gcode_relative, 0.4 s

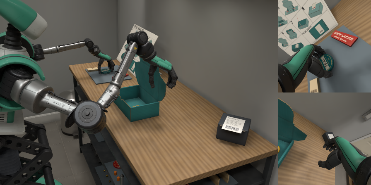R 606 -300 1014, 0 0 -100, 98 -18 0, 52, tips 15 13 124, 21 80 125, 4 80 125, -13 81 122, -28 83 109. L 625 480 805, -1 0 -100, -100 0 1, 68, tips 15 -2 124, 21 -84 125, 4 -85 125, -13 -79 121, -28 -81 109. Base. Camera 92 -1201 1452, 38 82 -42, 91 -41 1

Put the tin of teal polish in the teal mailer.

T1 G91 G1 X0.0 Y0.0 Z0.0 A0.0 B0.0 C0.0 S52.3
T2 G91 G1 X-1.3 Y-28.5 Z57.3 A0.0 B0.0 C0.0 S52.0
T2 M100 (thumb) 1.0 -2.2 0.1
T2 M100 (index) 0.1 2.9 0.0
T2 M100 (middle) -0.1 3.3 -1.1
